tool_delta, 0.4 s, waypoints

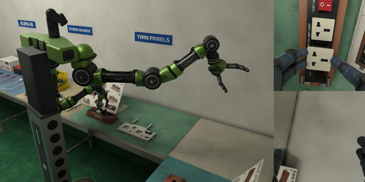R 498 464 1159, 81 58 -11, 58 -81 -8, 126, tips 0 -75 146, 12 73 146, -12 74 147. L -295 918 1740, -2 100 -3, 57 4 82, 39, tips 0 28 145, 12 -28 147, -12 -28 146. Base. Camera 1831, -1 41 91, 100 2 0

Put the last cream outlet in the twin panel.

R500500500i500500500m500500500 L500500503500500500485t500486496i500513497m500512497 B500500500
